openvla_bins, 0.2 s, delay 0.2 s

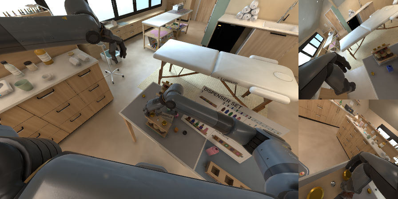R 21 91 621, 1 60 80, -100 -6 6, 40, tips 17 18 124, 26 75 125, 6 75 125, -13 40 66. L -157 -219 522, 0 61 79, -41 72 -56, 41, tips 17 -18 123, 26 -75 124, 6 -75 124, -13 -40 67. Base. Camera 1575, 0 -61 -79

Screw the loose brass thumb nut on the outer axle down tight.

129 128 128 128 78 63 107 128 128 128 128 128 128 128 128 128 128 128 128 128 128 128 128 128 128 108 128 128 128 128 128 128 128 128 128 128 128 128 128 128 128
